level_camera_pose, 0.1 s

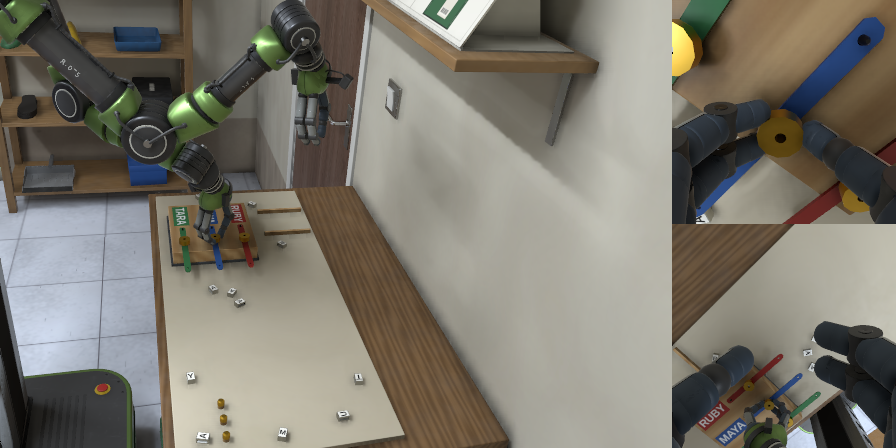R 10 518 1238, 13 99 -11, -37 -5 -93, 36, tips 0 -27 145, 12 26 146, -12 26 146. L -221 880 1387, -1 100 -1, 62 1 78, 18, tips 0 18 145, 12 -16 146, -12 -17 146. Base. Camera 957, 5 51 86, 100 -10 0
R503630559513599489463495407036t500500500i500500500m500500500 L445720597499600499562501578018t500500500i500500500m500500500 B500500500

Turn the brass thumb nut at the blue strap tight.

L445720597500600500596500529003t500487495i500508497m500510497
